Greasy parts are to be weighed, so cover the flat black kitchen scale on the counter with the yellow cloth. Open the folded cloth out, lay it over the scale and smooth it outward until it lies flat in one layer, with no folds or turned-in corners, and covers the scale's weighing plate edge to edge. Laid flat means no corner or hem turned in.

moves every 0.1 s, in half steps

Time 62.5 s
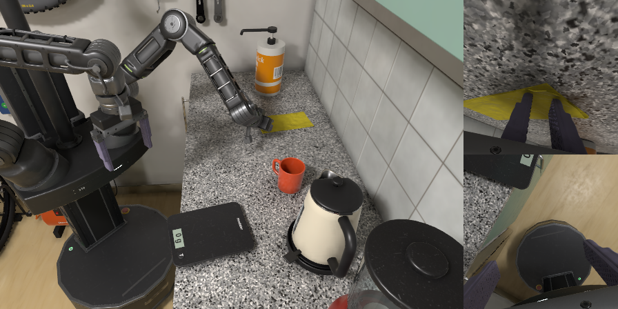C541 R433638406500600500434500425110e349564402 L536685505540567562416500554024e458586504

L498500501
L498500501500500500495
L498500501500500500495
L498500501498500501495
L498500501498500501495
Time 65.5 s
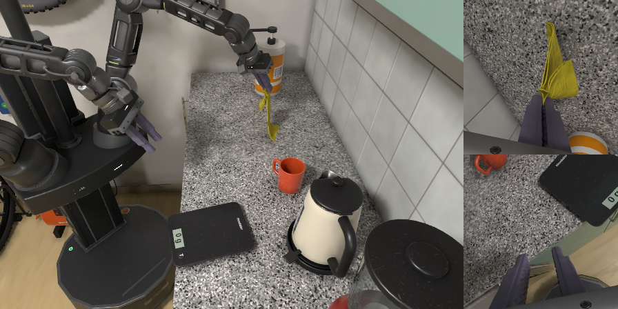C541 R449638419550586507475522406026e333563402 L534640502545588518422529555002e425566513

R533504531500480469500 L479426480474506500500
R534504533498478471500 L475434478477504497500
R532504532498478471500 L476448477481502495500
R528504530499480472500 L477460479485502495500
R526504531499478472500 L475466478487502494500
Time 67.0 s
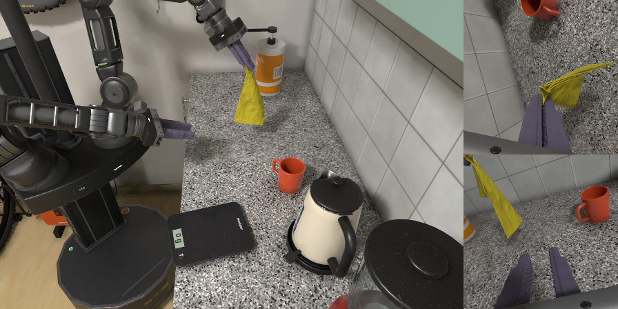C541 R472643441582540540538514408024e350578375 L516614484558580485431558543002e395563513

R531504539500478469500e565600415 L464472473486502492500
R527506537498480471500 L464474473487502494500
R524506532499482472500 L468476475490500495500
R520506528501484478500 L472478477490500495500
R514506522499488484500 L478484483492502495500
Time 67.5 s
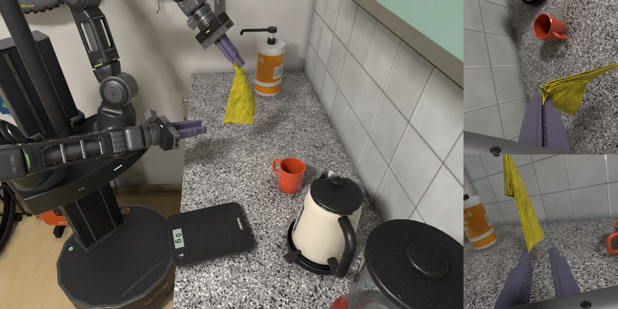C541 R479645450582520554555502416024e365604358 L508607477563574476436567537002e384565514

R508504516498492489500 L486488492495502496500
L492494495497500499500
R498500504
hold
hold
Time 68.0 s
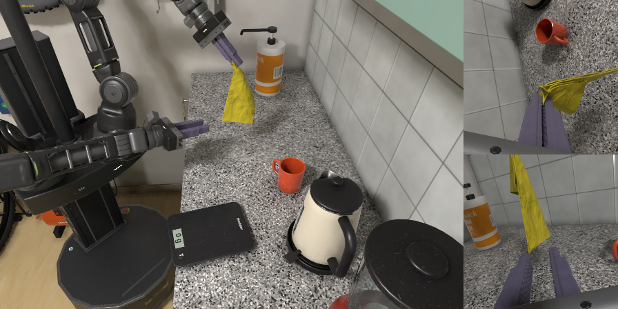C541 R480645452581518556557500418024e368609356 L507606476563573475436568536002e382566515

hold
hold
R496498500
hold
hold
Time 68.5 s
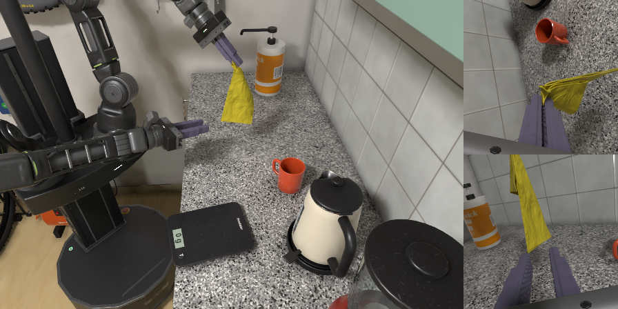C541 R480645452581518556557500418024e367609356 L507606476563573475436568536002e382566515

hold
hold
hold
hold
hold
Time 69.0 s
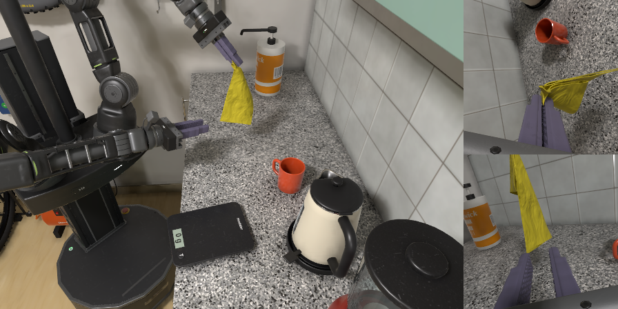C541 R480645452581518556557500418024e367609356 L507606476563573475436568536002e382566515

hold
hold
hold
hold
hold
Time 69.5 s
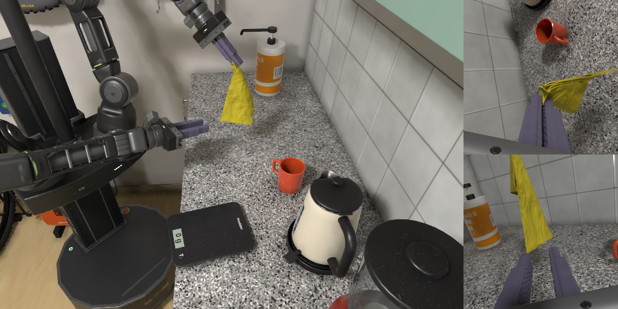C541 R480645452581518556557500418024e367609356 L507606476563573475436568536002e382566515

hold
hold
hold
hold
hold
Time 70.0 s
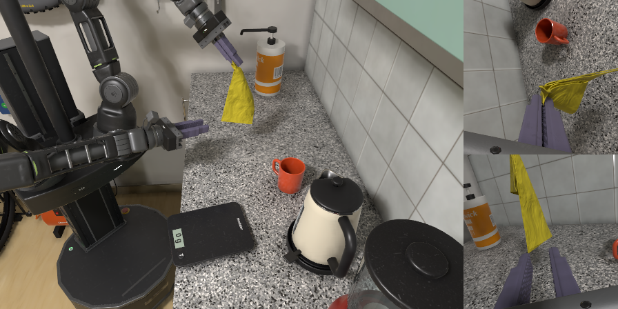C541 R480645452581518556557500418024e367609356 L507606476563573475436568536002e382566515

hold
hold
hold
hold
hold
R503504512500506500500
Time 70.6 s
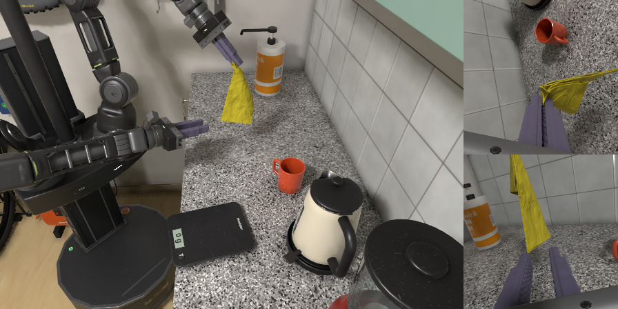C541 R480645452581518556557500418024e367609356 L507606476563573475436568536002e382566515

R508510528499512503500
R512516539497518507500
R518522545495524508500
R519524547497526507500e564466573
R519520542496524505500e559482569
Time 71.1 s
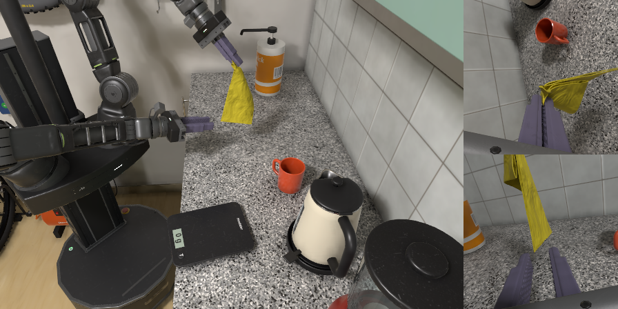C541 R484651462589523540541501409024e381600371 L507606477563573475436568536002e382566515

R517518532496518505500e547490558
R518512522498512504500e534498540
R521510515e525506525
R524508513e522512517
R525506510e519514512
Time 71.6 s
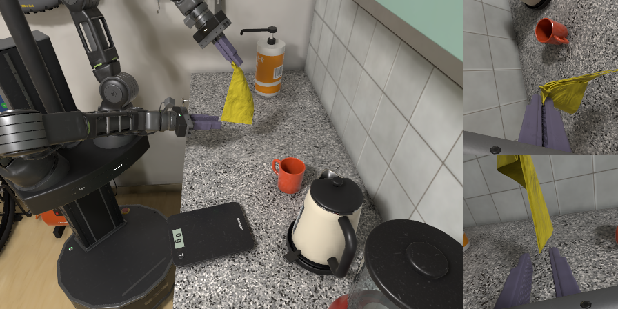C541 R491655469591526531532500405024e391600382 L507606476563573475436568536002e382566515

R521504508e515514509
R512502504
hold
hold
hold
hold
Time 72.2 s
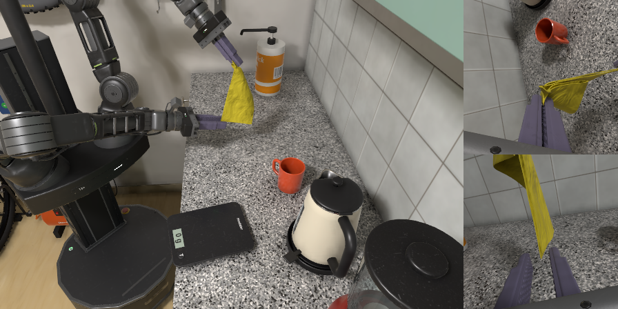C541 R494656470591526531532500405024e393602383 L507606476563573475436568536002e382566515

R500496500
R503496498500500500495
hold
R500498500500500500495
hold
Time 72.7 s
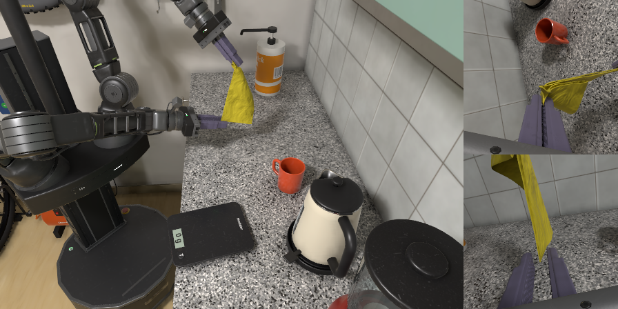C541 R495655470591526531533500405019e393602383 L507606476563573475436568536002e382566515

R497498499500500500495
hold
R497498499500500500495
R497498499500500500495
R497498499500500500495
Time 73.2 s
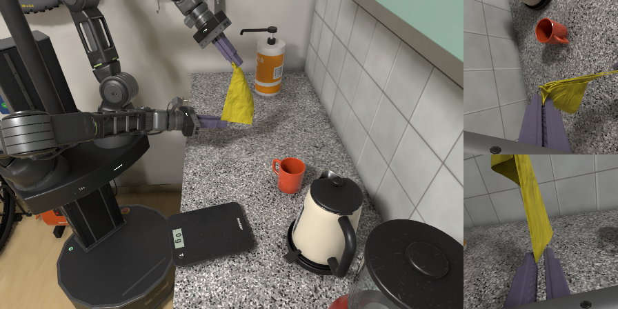C541 R495655470591526531533500405008e393602383 L507606476563573475436568536002e382566515

hold
R496498500499500498497
hold
R497498499500500500497
hold
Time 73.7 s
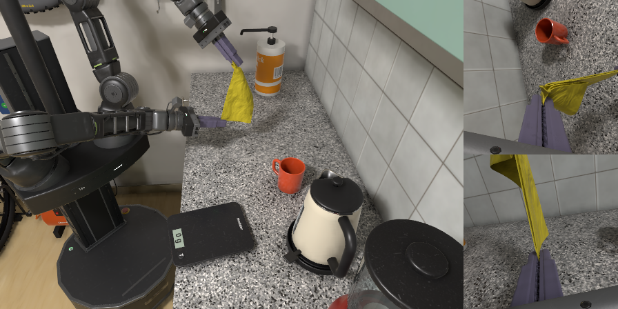C541 R495655470591526531533500405002e393602383 L507606476563573475436568536002e382566515

hold
R497498499500500500504
hold
hold
hold
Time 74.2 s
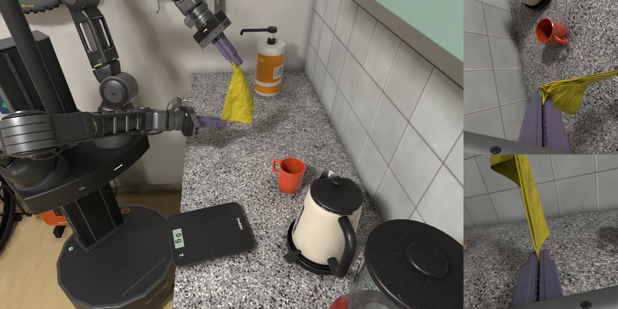C541 R495655470591526531533500405002e393601383 L507606476563573475436568536002e382566515

hold
hold
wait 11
R496502500
R494506499
R494508499
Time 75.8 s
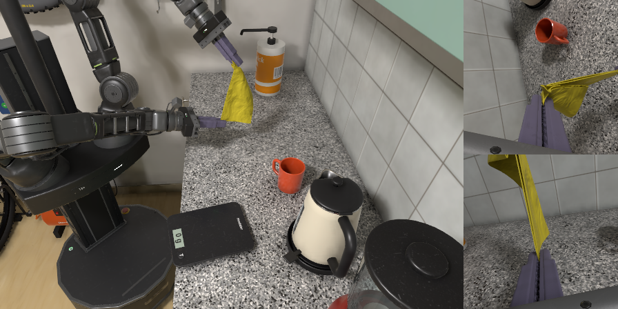C541 R495656470591526531533500405002e393602383 L507606477563573475436568536002e382566515

R494510499
R493510497
R493510497
R493512497
R493512497
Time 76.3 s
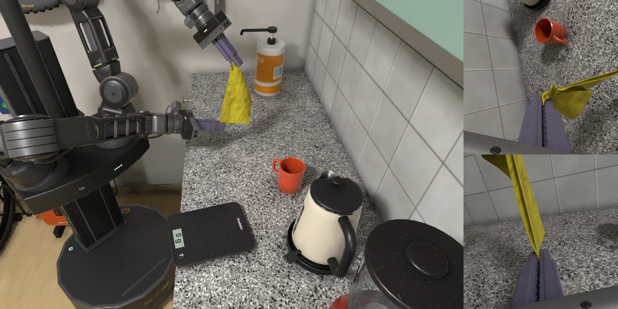C541 R494658469591526531533500405002e394604383 L507607476563574475436567536002e382566515

R492514495
R492514495
R497498499500500500500 L497498499500500500500
hold
hold
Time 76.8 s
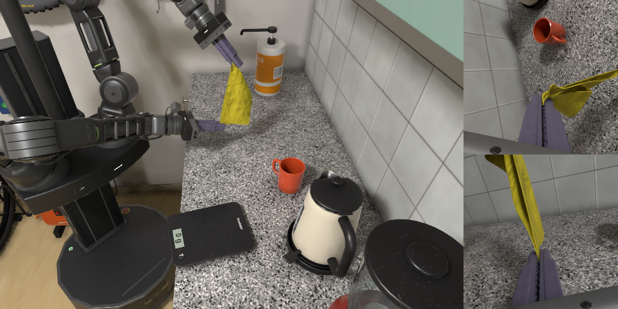C541 R494659469592525531533500405002e394604382 L507607476562574475435567537002e383565515

hold
hold
hold
hold
hold
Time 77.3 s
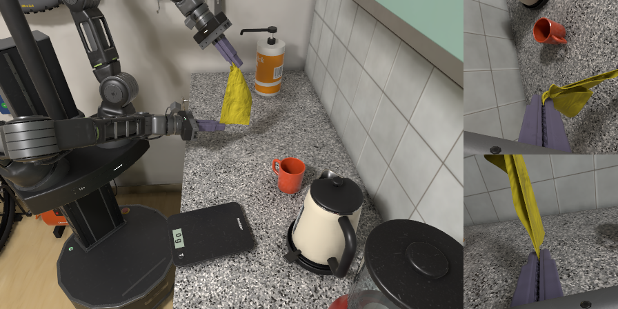C541 R494659469592525531533500405002e394604382 L507607476562574475435567537002e383565515

hold
hold
hold
hold
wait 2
R498496501499500503522
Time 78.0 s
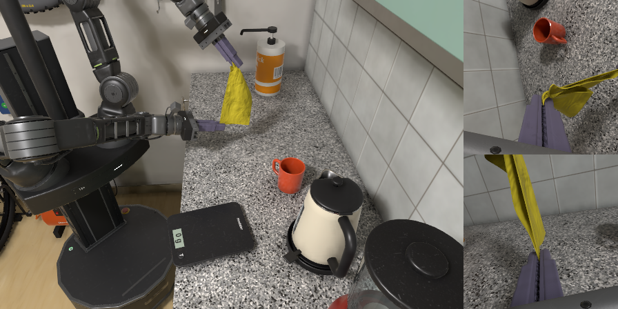C541 R494659469592525531533500405002e394604382 L507607476562574475435567537002e383565515

R501492502
R500490500
R500492500
R498492501
R494494499
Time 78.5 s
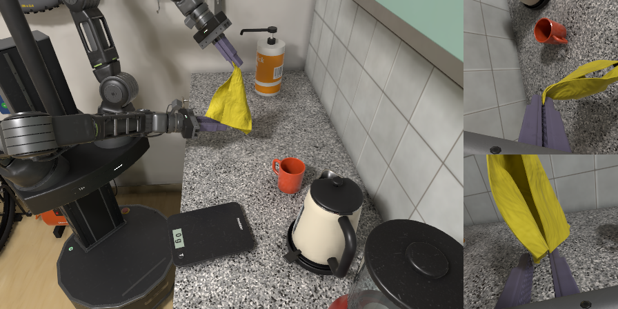C541 R495657469591526531533500405024e393602383 L507607476563574475436567537002e382565515

R482492494
R468488489
R457482484501498497500
R455474481502494496500
R455466476504488495500
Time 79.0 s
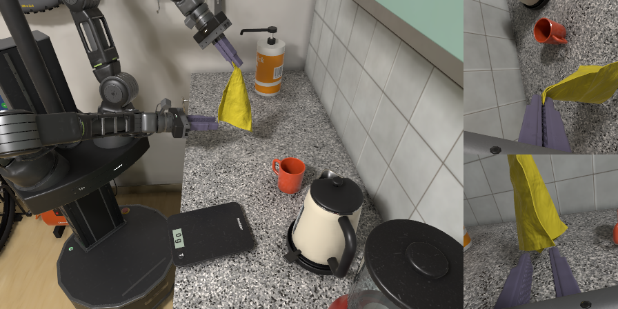C541 R488654467591525533534500406024e387598378 L507607476563574475436567537002e383565515

R458464474503484493500e444496447
R465468477501486494500e450502453
R473474483502488496500e460502466
R486484492e479502480
R494494499e496502493
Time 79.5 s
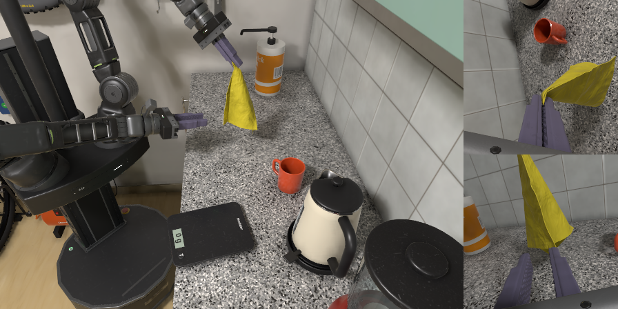C541 R478646461587521544545501411024e375597368 L507607476563574475436567537002e383566515

Re502502499
hold
hold
hold
hold
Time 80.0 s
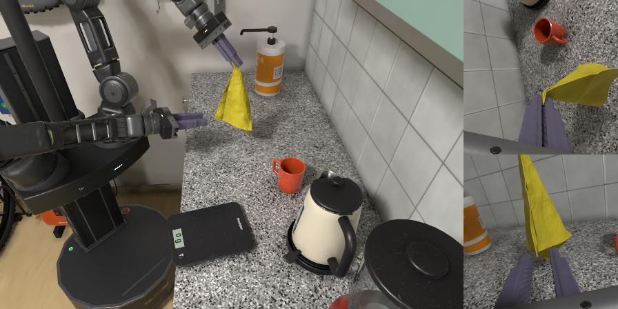C541 R479646461587520544545501411024e375597368 L507607476563574475436567537002e383565515

hold
hold
hold
hold
hold
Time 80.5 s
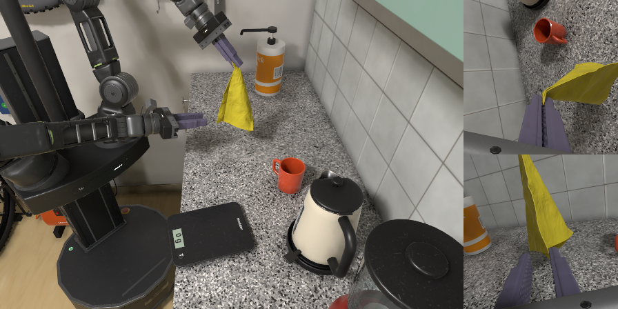C541 R479646461587520544545501411024e375597368 L507607476563574475436567537002e383565515

hold
hold
hold
hold
hold
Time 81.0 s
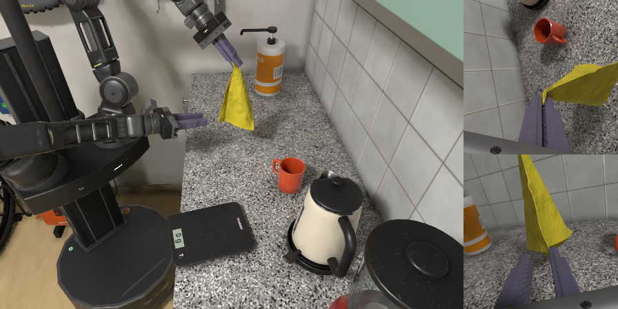C541 R479646461587520544545501411024e375597368 L507607476563574475436567537002e383565515

hold
hold
hold
hold
hold
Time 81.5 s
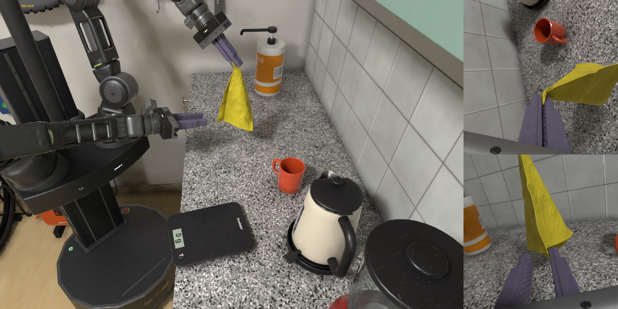C541 R479646461587520544545501411024e375597368 L507607476563574475436567537002e383565515

hold
hold
hold
hold
hold
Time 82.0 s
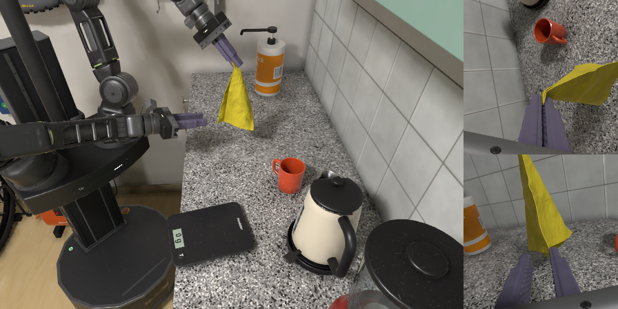C541 R479646461587520544545501411024e375597368 L507607476563574475436567537002e383565515

hold
hold
hold
hold
hold
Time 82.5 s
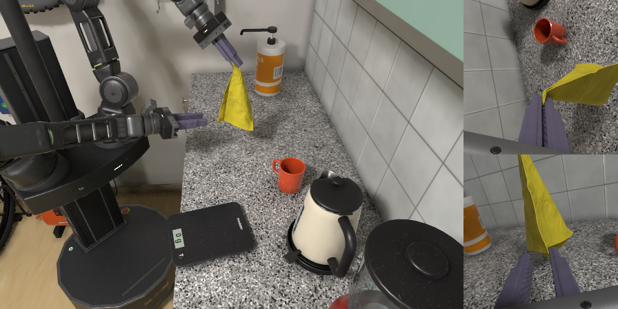C541 R479646461587520544545501411024e375597368 L507607476563574475436567537002e383565515

R503498501501494497500
R509500499501486497500
R514502496502480499500 L497498499
R518502496502474499500
R520502497502472499500
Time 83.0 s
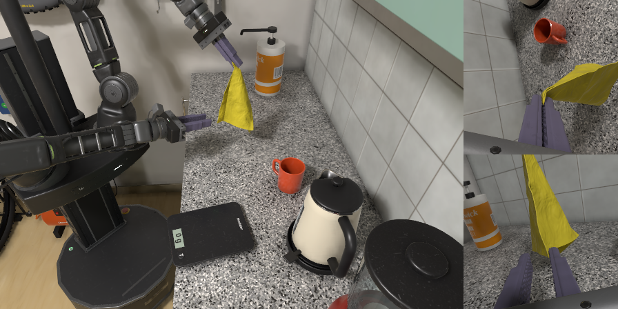C541 R482646461580519556557501418024e375606362 L507607476563574475436567537002e382565515

R518502498502472499500
R517502504501478497500
R516504507499488498500
R520504514500494500500
R523504521
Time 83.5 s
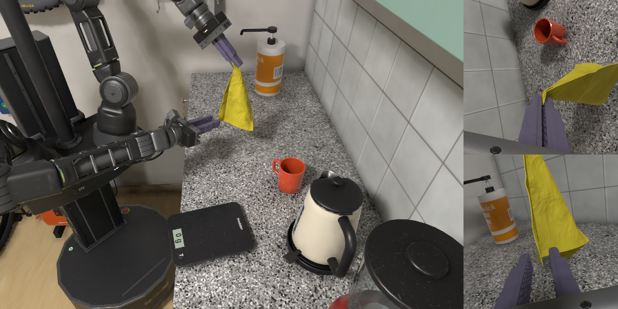C541 R488648462570518569570501429024e379619359 L507607476563574475436567537002e382565515

R522504524
R518504522
R509502511
hold
hold
